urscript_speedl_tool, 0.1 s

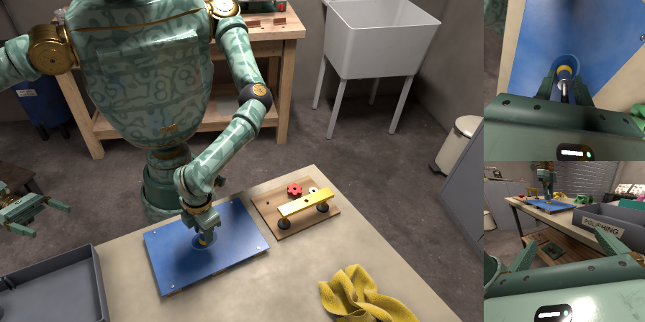R -561 743 547, 94 7 -34, -31 -28 -91, 110. L -114 730 489, 0 100 0, 65 0 -76, 36. Base. Camera 1586, -1 69 73, 100 2 0

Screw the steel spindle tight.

speedl(in_tool([0.000, 0.000, 0.000, 0.00, 0.00, 0.00]), a=5) # right
rq_move(0) # right
speedl(in_tool([0.000, 0.000, 0.000, -0.03, -0.01, -0.07]), a=5) # left
rq_move(171) # left
set_base([0.000, 0.000, 0.00])
